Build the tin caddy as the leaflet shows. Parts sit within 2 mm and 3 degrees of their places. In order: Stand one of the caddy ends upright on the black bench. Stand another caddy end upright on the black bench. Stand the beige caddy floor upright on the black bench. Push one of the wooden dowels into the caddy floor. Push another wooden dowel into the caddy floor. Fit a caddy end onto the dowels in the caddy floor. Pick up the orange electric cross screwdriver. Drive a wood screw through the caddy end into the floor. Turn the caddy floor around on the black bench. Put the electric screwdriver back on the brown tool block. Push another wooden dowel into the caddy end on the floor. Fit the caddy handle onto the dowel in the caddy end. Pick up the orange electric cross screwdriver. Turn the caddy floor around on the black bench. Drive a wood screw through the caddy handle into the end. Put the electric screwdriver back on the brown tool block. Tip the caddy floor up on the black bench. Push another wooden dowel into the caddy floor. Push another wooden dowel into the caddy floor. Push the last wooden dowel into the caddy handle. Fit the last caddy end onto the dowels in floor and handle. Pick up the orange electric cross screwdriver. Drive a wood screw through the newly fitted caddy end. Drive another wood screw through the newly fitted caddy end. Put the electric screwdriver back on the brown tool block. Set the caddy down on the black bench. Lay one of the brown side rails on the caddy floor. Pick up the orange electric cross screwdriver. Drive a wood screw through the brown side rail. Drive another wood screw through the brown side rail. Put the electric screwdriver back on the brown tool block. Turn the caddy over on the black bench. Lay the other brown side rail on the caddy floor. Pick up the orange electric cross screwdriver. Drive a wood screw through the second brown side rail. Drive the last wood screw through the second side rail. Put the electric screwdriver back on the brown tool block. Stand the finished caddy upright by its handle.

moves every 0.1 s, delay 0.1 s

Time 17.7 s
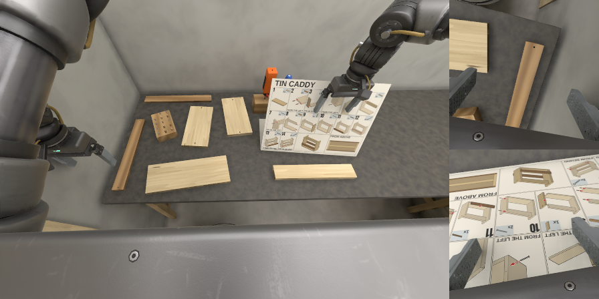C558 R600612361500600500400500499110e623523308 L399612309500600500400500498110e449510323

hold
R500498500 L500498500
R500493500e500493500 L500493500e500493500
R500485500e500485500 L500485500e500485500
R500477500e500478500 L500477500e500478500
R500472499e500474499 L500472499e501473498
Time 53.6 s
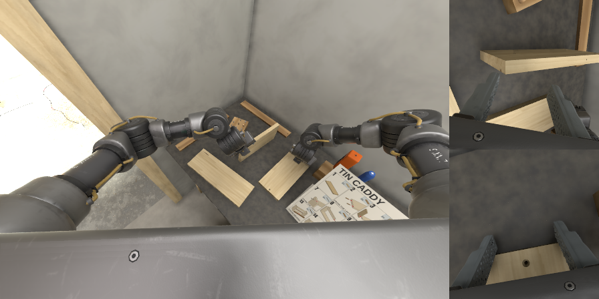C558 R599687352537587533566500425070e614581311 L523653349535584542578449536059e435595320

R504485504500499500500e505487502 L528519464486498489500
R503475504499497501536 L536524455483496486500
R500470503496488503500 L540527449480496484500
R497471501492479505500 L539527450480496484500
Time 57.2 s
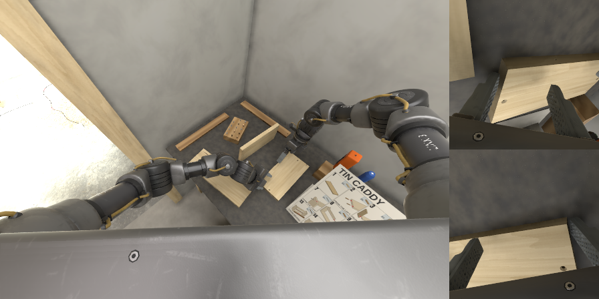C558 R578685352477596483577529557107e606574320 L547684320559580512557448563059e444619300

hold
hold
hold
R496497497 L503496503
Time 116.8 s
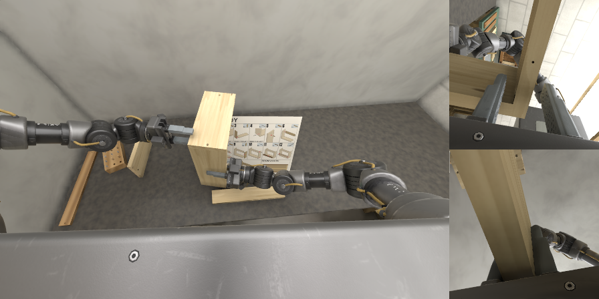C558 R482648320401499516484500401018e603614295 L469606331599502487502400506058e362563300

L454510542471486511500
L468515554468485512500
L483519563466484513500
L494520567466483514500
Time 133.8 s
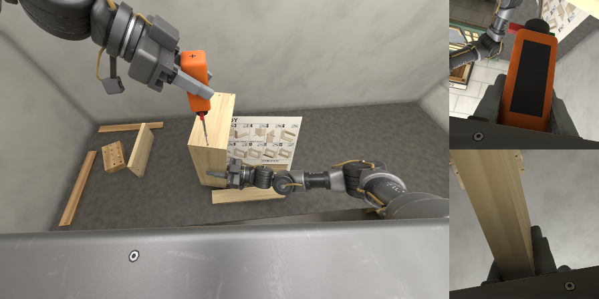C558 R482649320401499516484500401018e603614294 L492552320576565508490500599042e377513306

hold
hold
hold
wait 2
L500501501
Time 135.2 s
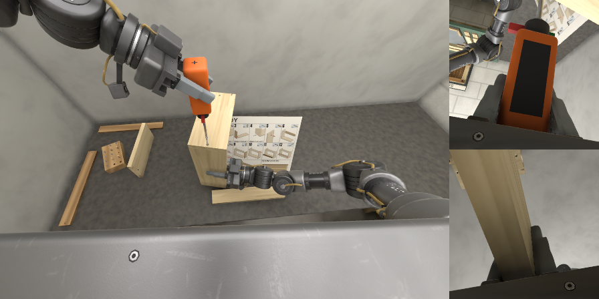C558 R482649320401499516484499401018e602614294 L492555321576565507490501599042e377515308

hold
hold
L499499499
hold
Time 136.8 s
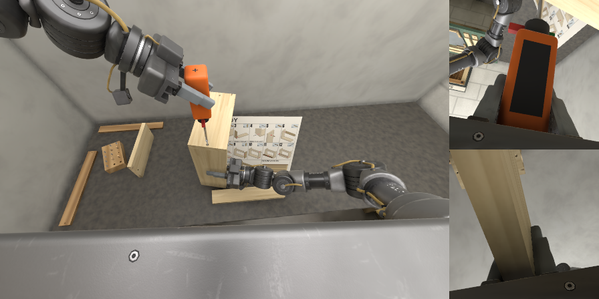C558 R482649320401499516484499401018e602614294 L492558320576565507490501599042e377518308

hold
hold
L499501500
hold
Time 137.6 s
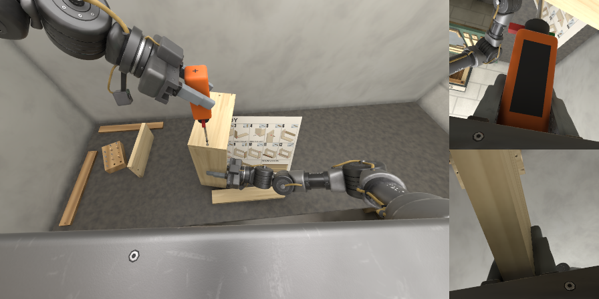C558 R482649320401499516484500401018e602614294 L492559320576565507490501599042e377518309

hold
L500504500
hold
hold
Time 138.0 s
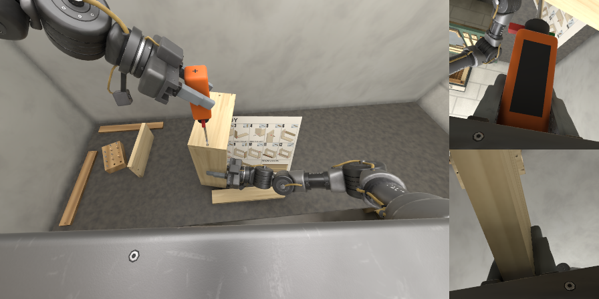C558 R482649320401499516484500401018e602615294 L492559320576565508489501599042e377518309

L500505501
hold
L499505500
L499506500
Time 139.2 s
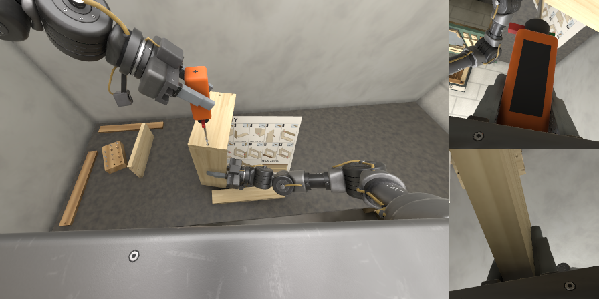C558 R482649320401499517483500401018e602614294 L492559320576565508489501599042e377518309

hold
hold
hold
hold
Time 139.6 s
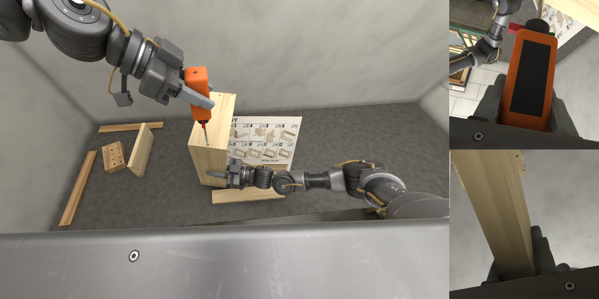C558 R482649320401500517483500401018e602614295 L492559320576565508489501599042e377518309

L500505500
hold
hold
L500506501
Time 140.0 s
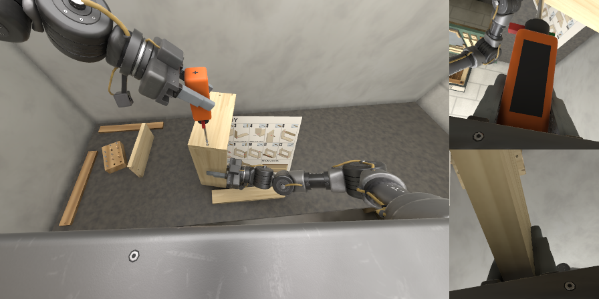C558 R482649320401500517483500401018e602614295 L492559320576565508489501599042e377518309

hold
hold
L500506500
hold
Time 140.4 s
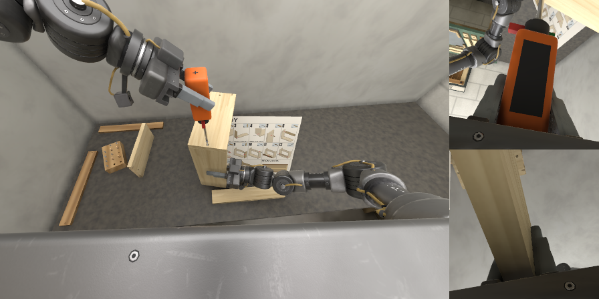C558 R482649320401500517483500401018e602614295 L492560320576565508489501599042e377519309

L500506500
hold
hold
hold
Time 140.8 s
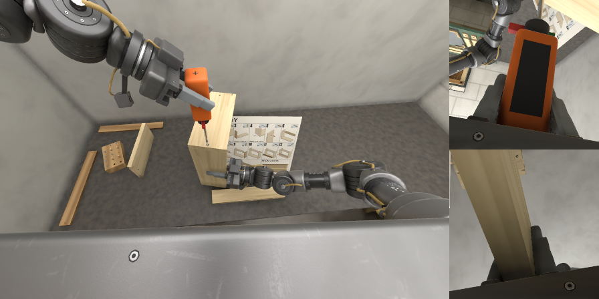C558 R482649320401500517483500401018e602614295 L492560320576565508489501599042e377519309

L500506500
hold
hold
hold
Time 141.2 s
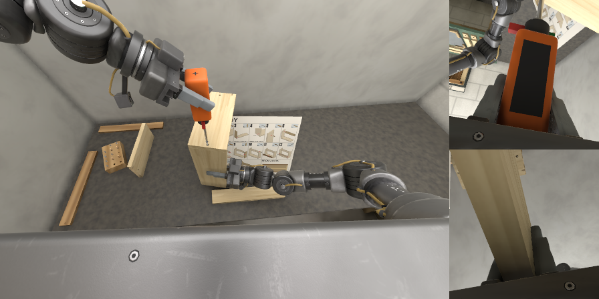C558 R482649320401500517483500401018e602614295 L492560320576565508489501599042e377519309

hold
L500506501
hold
hold
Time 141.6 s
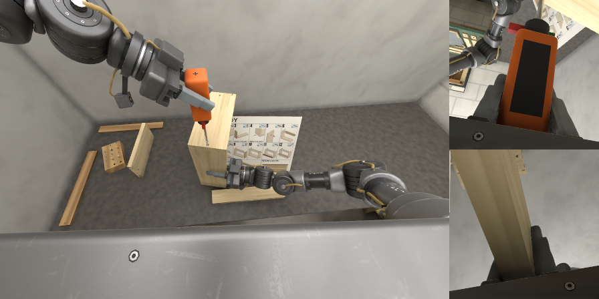C558 R482649320401500517483500401018e602614295 L492560320576565508489501599042e377519309

L500507500
hold
hold
hold
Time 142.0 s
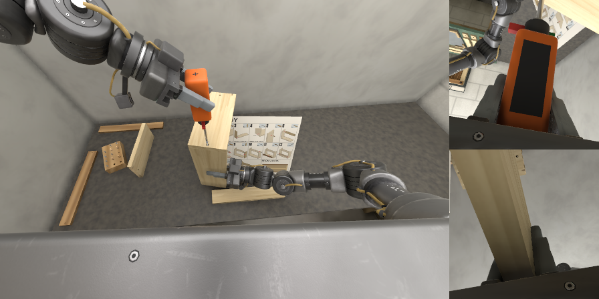C558 R482649320401500517483500401018e602614295 L492560320576565508489501599042e377519309

L500507501
hold
L500507500
L500508500
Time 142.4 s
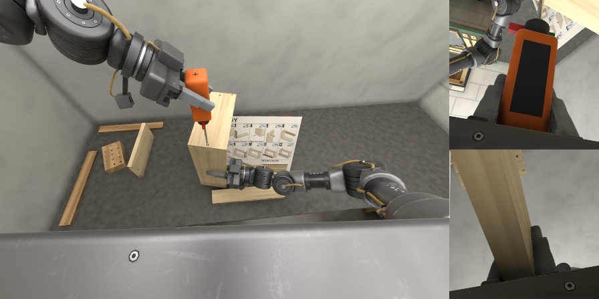C558 R482649320401500517483500401018e602614295 L492560320576565508489501599042e376519309

hold
hold
hold
L501508501
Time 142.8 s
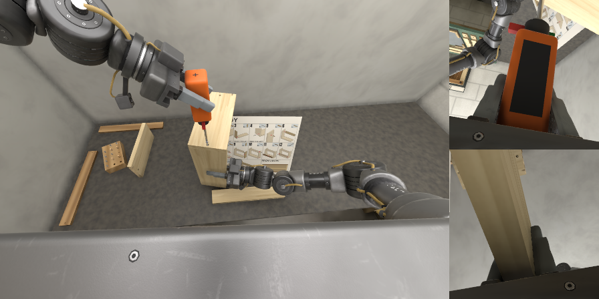C558 R482649320401500517483500401018e602614295 L492561321576565508489501599042e376519309

hold
L500508500
L500508500
hold
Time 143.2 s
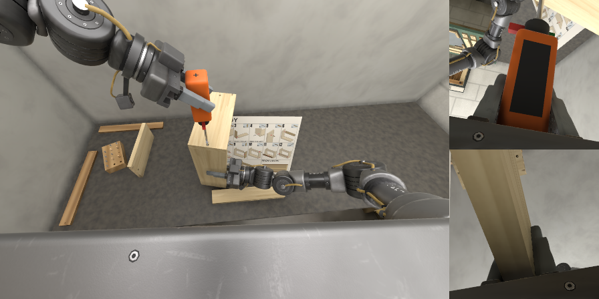C558 R482649320401500517483500401018e602614295 L492561321576565508489501599042e376519309

L500509500
hold
hold
L501509500
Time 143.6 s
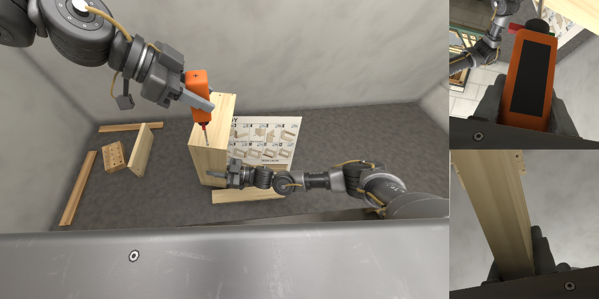C558 R482649320401500517483500401018e602615295 L492561321576565508489501599042e376520309

hold
hold
L500509501
hold
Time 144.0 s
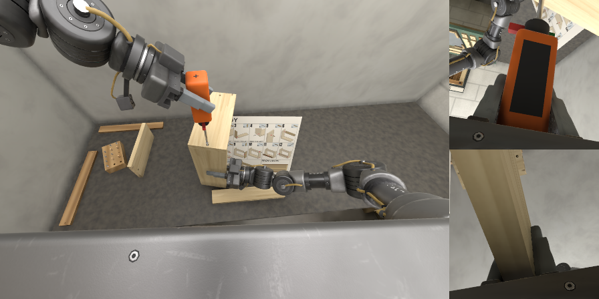C558 R482649320401500517483500401018e602614295 L492561321576565508489501599042e377520310

L500509500
hold
L501510500
hold
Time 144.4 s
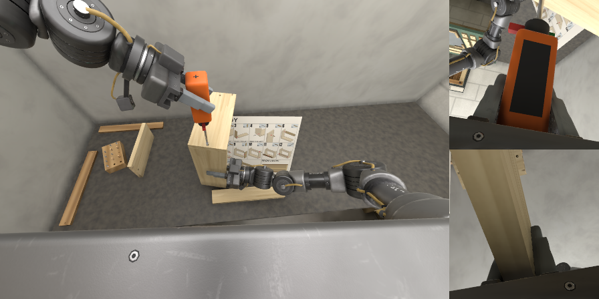C558 R482649320401500517483500401018e602615295 L492561321576565508489501599042e377520310

hold
L500510501
hold
L500510500
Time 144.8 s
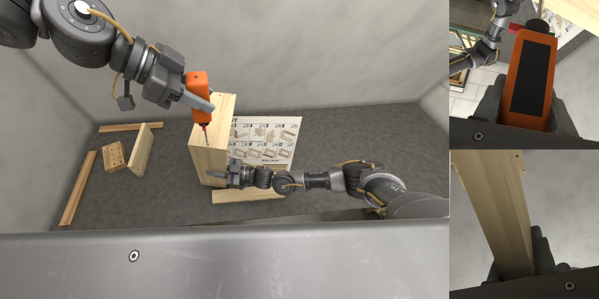C558 R482649321401500517483500401018e602615295 L492562321576565508488501599042e376520310

hold
L501510500
hold
L501510501
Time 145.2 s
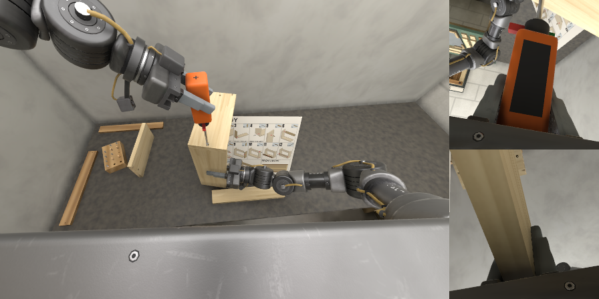C558 R482649321401500517483500401018e602615295 L492562321576565509488500599042e377520310

L500511501
hold
hold
L501511500
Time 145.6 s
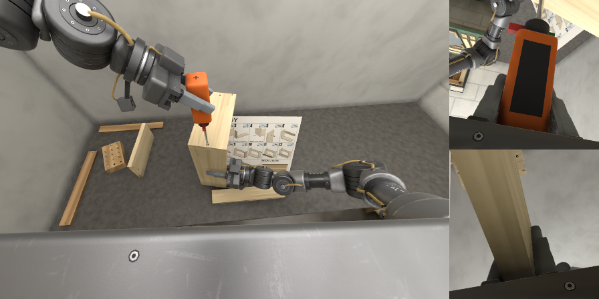C558 R482649321401500517483500401018e602615295 L492562321576565508488501599042e376520310

hold
hold
L500511501
hold
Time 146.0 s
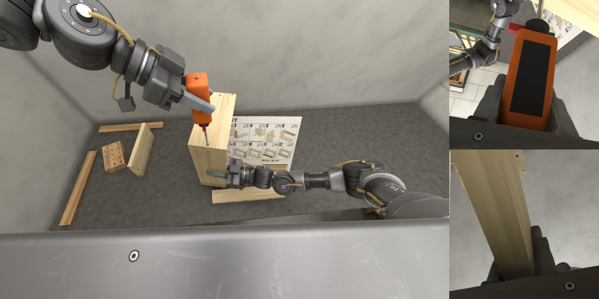C558 R482649321401500517483500401018e602615295 L492562321576565509488500599042e377520310

hold
hold
hold
L501510500
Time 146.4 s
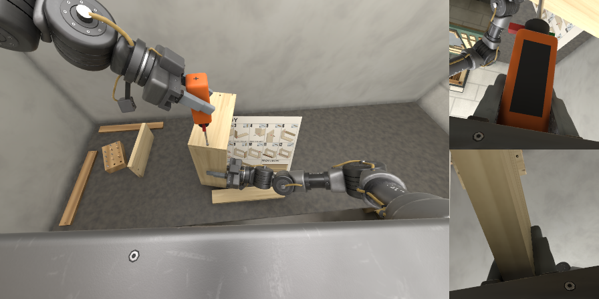C558 R482649321401500517483500401018e602615295 L491563321576565509488501599042e376521310

hold
L501510500
hold
hold
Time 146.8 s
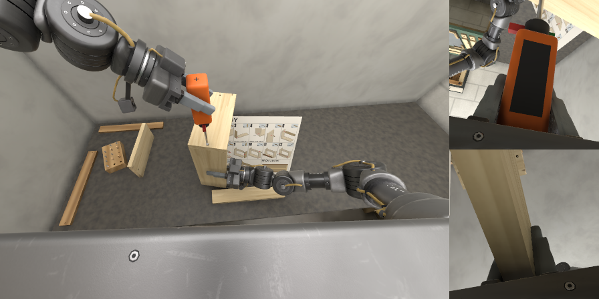C558 R482649321401500517483500401018e602615295 L492563321576565509488501599042e377521310

L500511501
hold
hold
L501511500
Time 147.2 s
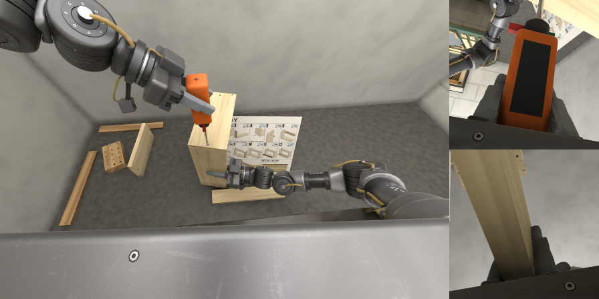C558 R482649321401500517483500401018e602615295 L492563321576565509488501599042e376521310

hold
L501511500
hold
hold
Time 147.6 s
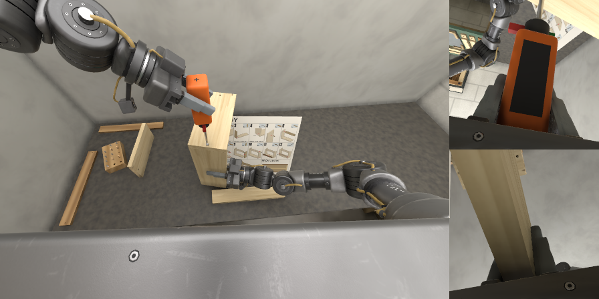C558 R482649321401500517483500401018e602615295 L492563321576565509488500599042e377521310

L500512501
hold
hold
L501512500
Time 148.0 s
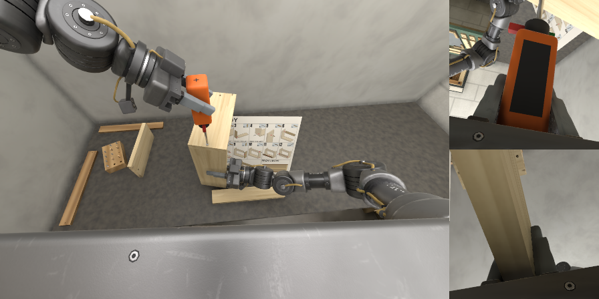C558 R482649321401500517483500401018e602615295 L491563321576564509488501599042e376521310

hold
L501512500
hold
hold
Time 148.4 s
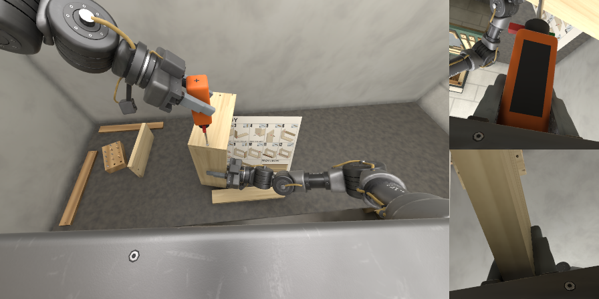C558 R482649321401500517483500401018e602615295 L492564321576565509488500599042e377521310

L501512501
hold
L501513500
hold
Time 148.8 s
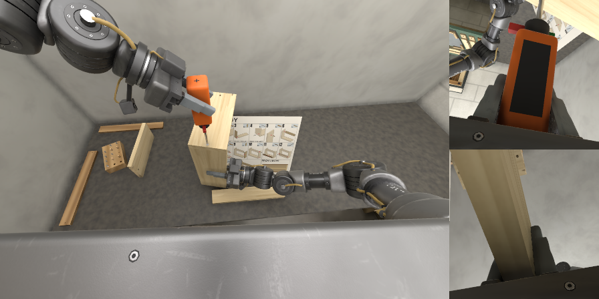C558 R482649321401500517483500401018e602615295 L492564321576565509488500599042e377521310

hold
hold
L501513501
hold
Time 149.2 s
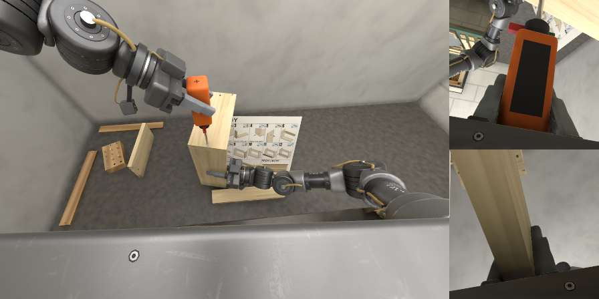C558 R482649321401500517483500401018e602615295 L492564321576565509488500599042e377521310

hold
hold
hold
hold
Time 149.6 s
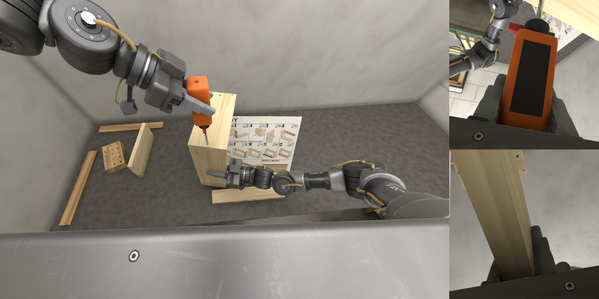C558 R482649321401500517483500401018e602615295 L492564321576565509488501599042e377522310

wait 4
L501512500
hold
hold
L501507500
L501501501
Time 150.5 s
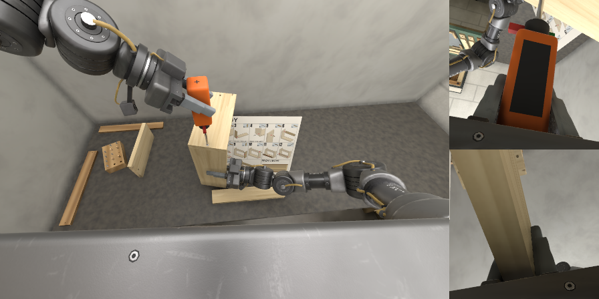C558 R482649321401500517483500401018e602615295 L492564321576565509488500599042e377521310

L500491502e501492497
L500479505
L498469517501499500500
L496466532
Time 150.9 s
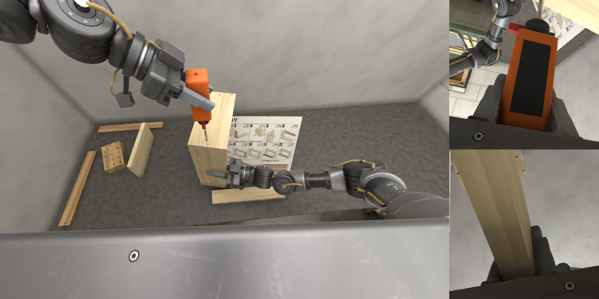C558 R482649320401500516484499401018e602614294 L492557323576565508489501599042e377517308

L494475549500498500500
R499499500 L493486561500498500500e510498507
R499495500 L492496568500498500500e514501511
R500488500501500500500 L492500568500498500500e518501513
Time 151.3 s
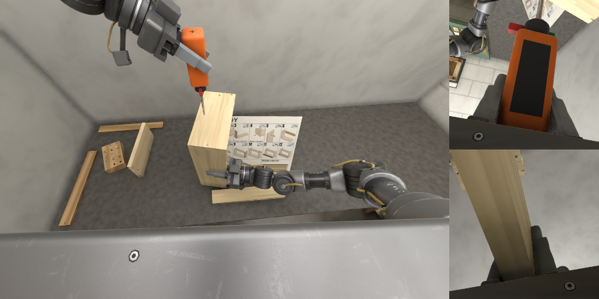C558 R481649319401500516484499401018e603614294 L489550345575565509488501599042e381516310

R504479497505500499500 L492502568501497500500e522501515
R508474492510500498500 L493502567501497500500e526499516
R517477484518500495500 L493505567501497500500e531500518
R524482478526500493500 L494511566e535502519
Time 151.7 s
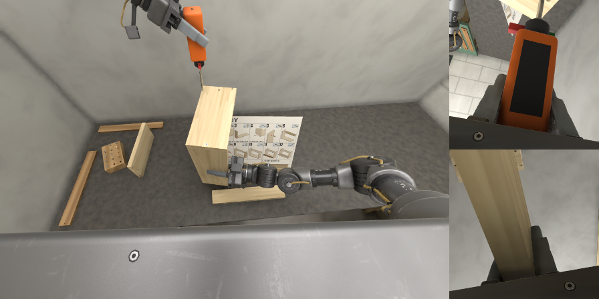C558 R485641317401504516484511402018e609609296 L487551373575565511485501599042e392516317

R528483475531499492500 L494524561501497500500
R529485474534499491500 L495535553501497500500
R526482477530500491500 L496548539
R522480480529500491500 L496558525501498500500
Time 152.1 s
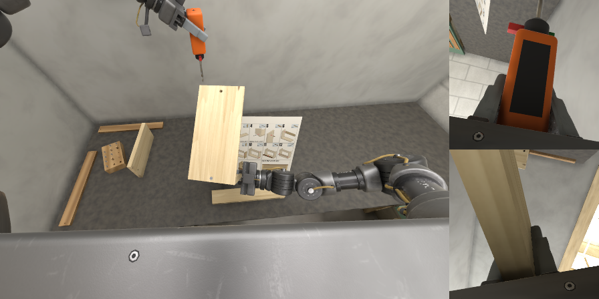C558 R495635307402510519490554416018e621602291 L485565394575565513482501598042e404522324

R512474490530500491500 L498565513500497500500
R502472501530500491500e507486506 L498568505500497500500
R490472514530500492500 L500569500500498500500
R482477522529499492500 L500569500500498500500
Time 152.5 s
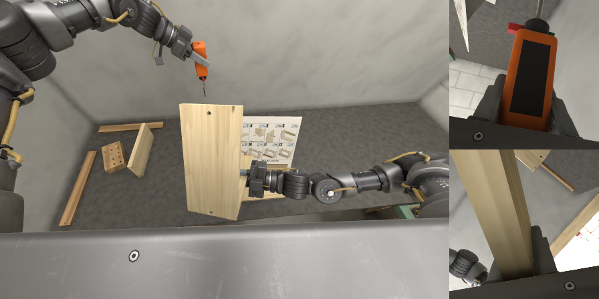C558 R498625307404516524501585447018e624596293 L484591398575565516479500598042e405539328

R477480527529499492500 L500569500500498500500e501539503
R475482529529500492500 L499567499500498500500
R474483529529500492500 L500561498
R474483528528500492500e473495524 L500551498501499500500
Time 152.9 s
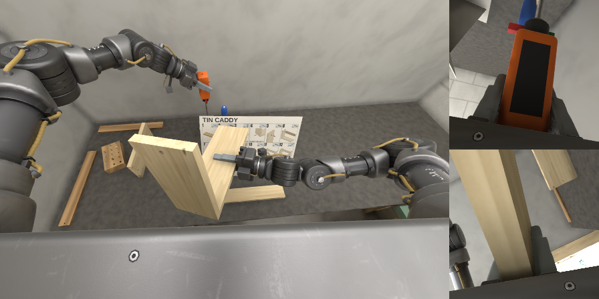C558 R488617318407518531515598488018e615595303 L484618398574565517477501597042e406554328

R474484528528500492500e472494523 L500537499
R474485529528500492500e471496521 L500523499
R472488527528500492500e470499519 L500510499
R470491526528500492500e467502517
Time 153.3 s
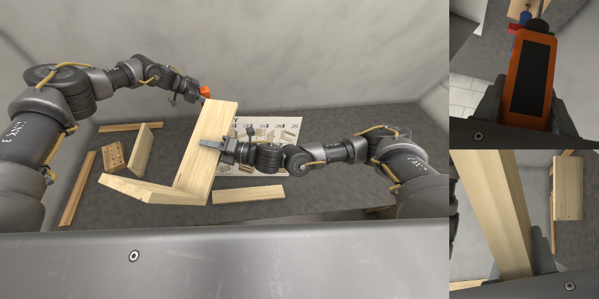C558 R477612331409517538530591530018e603593312 L484630398574565518477500597042e409562328

R468498523528500492500e465507512
R467505519528500492500e464511508
R468514513528499492500e464516503
R470521508528499492500e465520498
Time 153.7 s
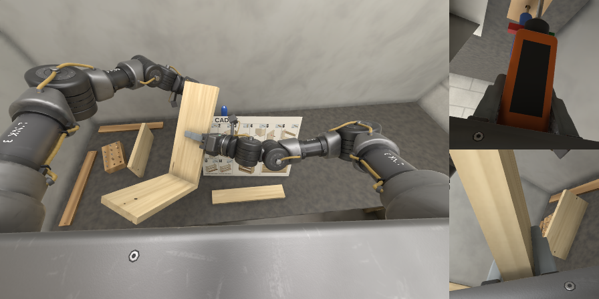C558 R464614339411512545541565564018e589597316 L484630398574565518477500597042e409562328

R474527502528500492500e467523493
R476530498527500492500
R477533494528499491500
R479533493527499492500
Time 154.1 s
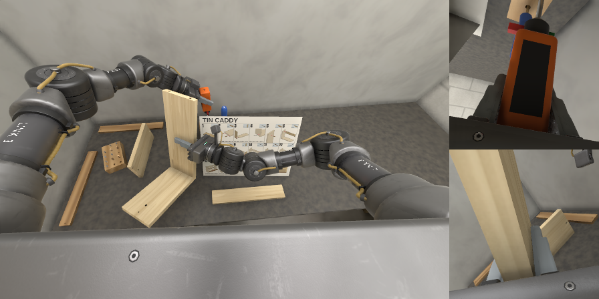C558 R454626340413505548548526584018e575606313 L484630398574565518477500597042e409562328

R483533493522499493500 L500499499
R488533494516500495500
R494526495507500497500
R499518497
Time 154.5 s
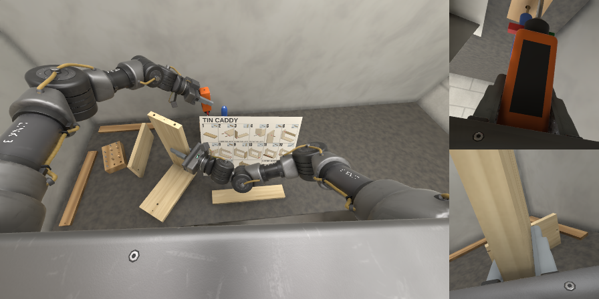C558 R448639339413500549549499587018e566614307 L485630398574565518477500597042e409562328

R501508498
hold
R500500499500500501500
hold
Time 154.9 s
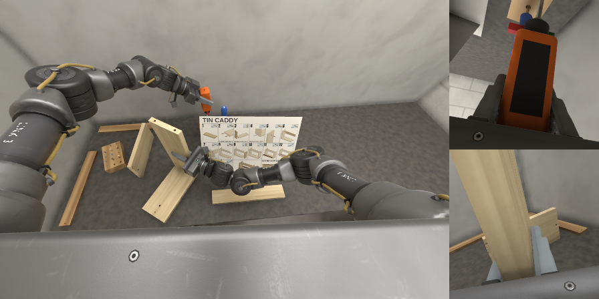C558 R448641338413501549549499587018e565615307 L484630398574565518477500597042e409562328

hold
R501498499
R501498499
hold
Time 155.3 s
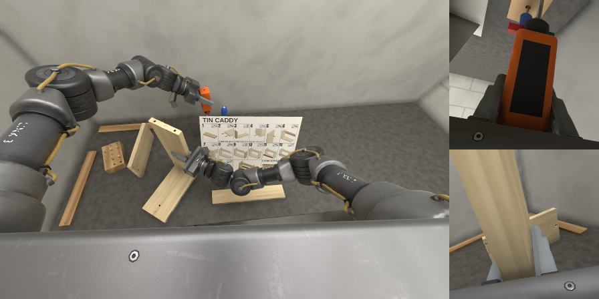C558 R448641338413501549549499587018e565615307 L484630398574565518477500597042e409562328

hold
L501498499
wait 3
R500501500
R500505500498500501500
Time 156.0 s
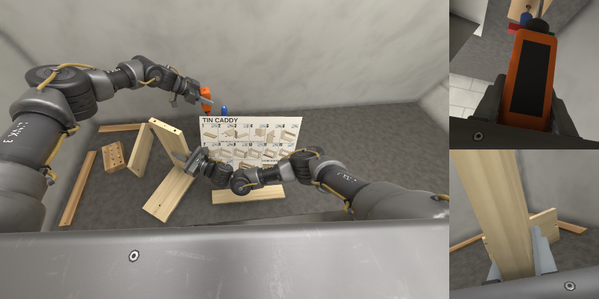C558 R448642338413501549549499587018e565615306 L485630398574565518477500597042e409562328

R500507500
R501507500
R501506500
R500504499
